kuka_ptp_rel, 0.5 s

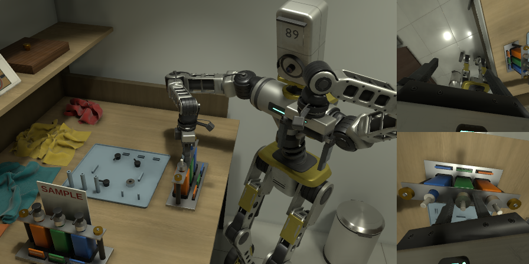R joints 68 63 -65 129 -95 100 -83, 340 -236 152, 1 -1 -100, 56 83 0, 44. L joints 155 43 -122 93 -46 105 -137, 370 236 443, 0 0 -100, 0 -100 0, 110. Torso joints 429. Base. Camera 1060 587 977, -57 -61 -55, -74 67 4

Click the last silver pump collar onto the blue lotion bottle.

R: PTP_REL {A1 4.57, A2 0.05, A3 4.22, A4 -9.78, A5 7.04, A6 4.78, A7 9.56}
L: PTP_REL {A1 -0.05, A2 -0.10, A3 0.00, A4 -0.09, A5 0.02, A6 -0.01, A7 -0.01}
